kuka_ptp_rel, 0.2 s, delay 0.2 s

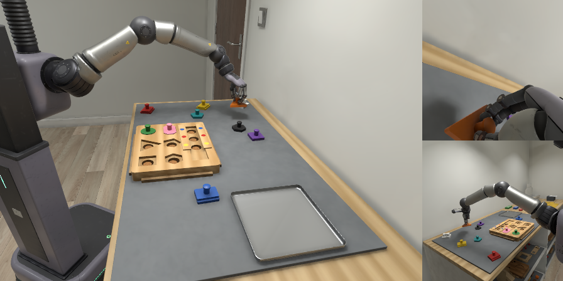R joints 136 33 -31 60 -37 -49 73, 450 -620 896, 0 0 -100, -10 -99 0, 10, tips 13 27 104, 20 51 105, 5 50 105, -9 35 50. Torso joints 641. Base. Camera -524 -895 1250, 81 32 -48, 39 -92 3

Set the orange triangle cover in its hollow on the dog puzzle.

PTP_REL {A1 0.50, A2 -1.08, A3 -1.14, A4 1.53, A5 0.19, A6 -0.76, A7 1.89}
GRIP(0.0)
